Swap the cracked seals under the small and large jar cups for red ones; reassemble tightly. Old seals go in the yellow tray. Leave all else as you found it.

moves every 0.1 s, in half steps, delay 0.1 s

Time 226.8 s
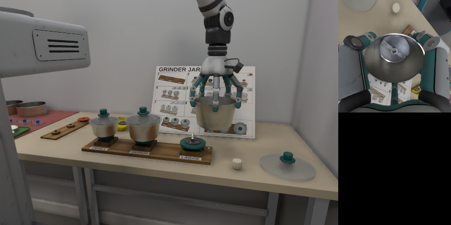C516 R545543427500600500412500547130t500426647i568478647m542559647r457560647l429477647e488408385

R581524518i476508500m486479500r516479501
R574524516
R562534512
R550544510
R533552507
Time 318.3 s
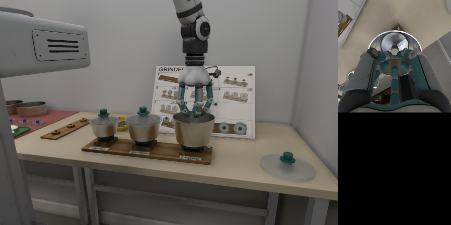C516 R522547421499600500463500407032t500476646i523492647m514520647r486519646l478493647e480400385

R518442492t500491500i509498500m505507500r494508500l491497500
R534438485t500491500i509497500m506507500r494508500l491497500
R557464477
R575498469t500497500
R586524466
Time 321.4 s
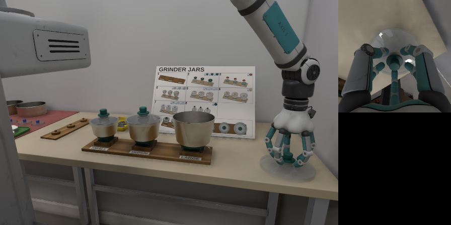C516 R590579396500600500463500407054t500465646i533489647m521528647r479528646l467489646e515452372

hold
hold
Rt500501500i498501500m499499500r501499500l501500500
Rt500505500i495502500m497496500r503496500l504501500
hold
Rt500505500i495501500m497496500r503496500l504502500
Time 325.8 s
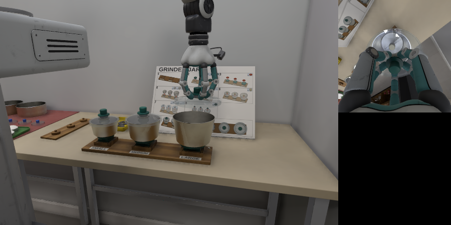C516 R523537421501600500463500407035t500475646i523492646m515521646r485521646l475493646e475394381

R490540501
R499520497
hold
R499498497
hold
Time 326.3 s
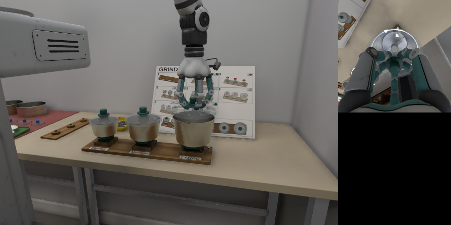C516 R522542421501600500463500407035t500475646i523493646m515521646r485521646l475493646e477397383

R498498499
hold
R499502497
R501510498
R501516498
R499516497
R499514497
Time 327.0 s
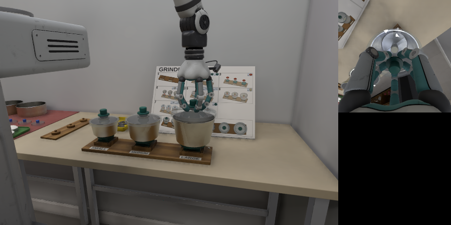C516 R522545421501600500463500407035t500475646i523493646m515521646r485521646l475493646e479399384

R499512497
R498510499
R498510499
R498512499
R498516499
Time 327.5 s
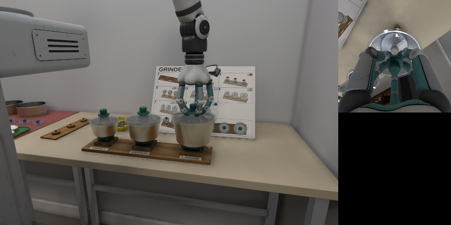C516 R523548421501600500463500407035t500475646i523493646m515521646r485521646l475493646e480400385

R498520499i467511477m479471477l533510478
R499524497
R499526497
R497526498
R497522498
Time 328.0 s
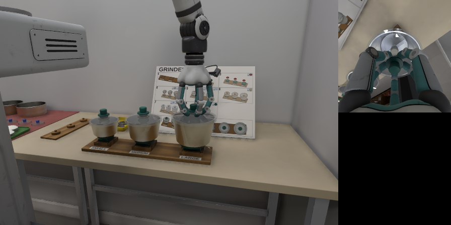C516 R523548421501600500463500407035t500475646i523492646m515521646r485520645l475493645e480400386

R497516498
R497512498
R497506498
R497502496
R497498496
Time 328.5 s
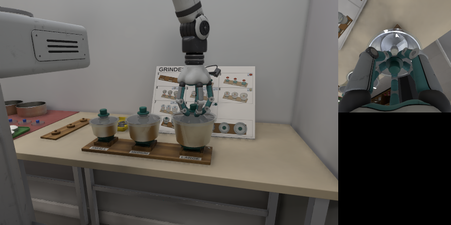C516 R523548421501600500463500407035t500475646i523492646m515521646r485520646l475492646e480400385

hold
R498496499
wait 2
Rt500513494i482506491m489484491r511485491l518505491
Rt500499500i499500500m500499500r500499500l501500500
Ri501500500m500501500r500501500l499500500
hold
Rt500500499i500500499m500500499r500500499l500500499
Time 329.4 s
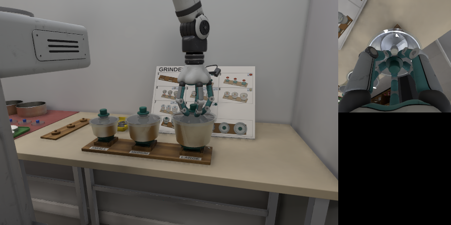C516 R523548422501600500463500407040t500473646i526492647m516523646r483522646l473492646e479400385

Rt500500499i500500499m500500499r500500499l500500499
Rt500496499i504499499m503503499r497503499l496499499
Rt500491500i509497500m505507500r495507500l492497500
Ri509497500l493497501
Rt500495501i506498501m503504501l496498501
hold
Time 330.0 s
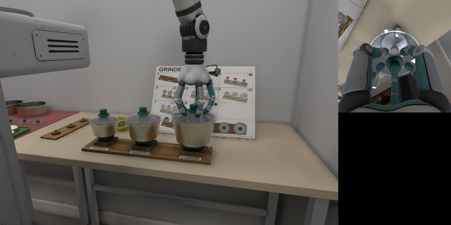C516 R522548422501600500463500407056t500464646i534489646m521529646r479529646l466489646e479400385

hold
R499498497
R499496497r501500501
R499486497
R498470499
R497450498
R497430498
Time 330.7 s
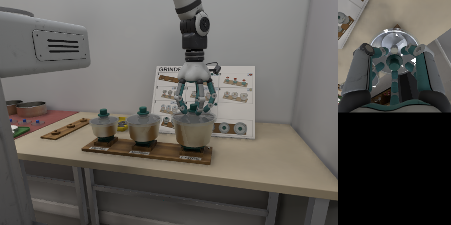C516 R523543421501600500463500407056t500464646i535489647m521529647r479529647l466489646e477396383

R499420497
R499420497
R498428499
R500444500
R500464500
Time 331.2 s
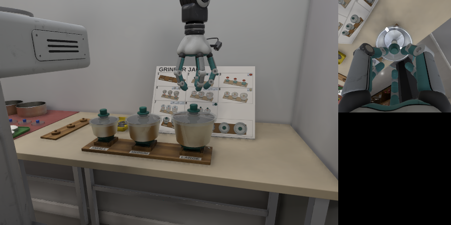C516 R522523421501600500463500407056t500464646i535489647m521529647r479529647l466489646e467387375

R501484498
R499496497
hold
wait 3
R499500497
hold
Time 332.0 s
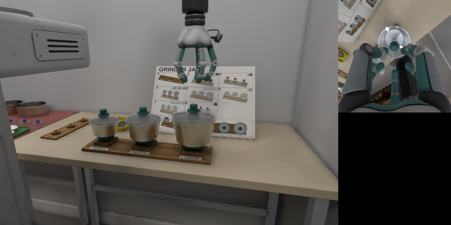C516 R522520421501600500463500407056t500464646i535489647m521529647r479529647l466489646e467386374

hold
hold
hold
hold
hold
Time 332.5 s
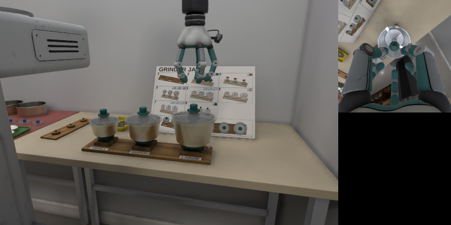C516 R522521421501600500463500407056t500464646i535489647m521529647r479529647l466489646e467386374

hold
hold
hold
hold
hold
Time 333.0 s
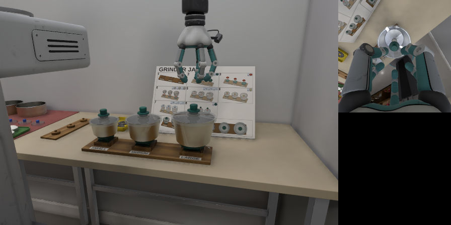C516 R522521421501600500463500407056t500464646i535489647m521529647r479529647l466489646e467386374

done
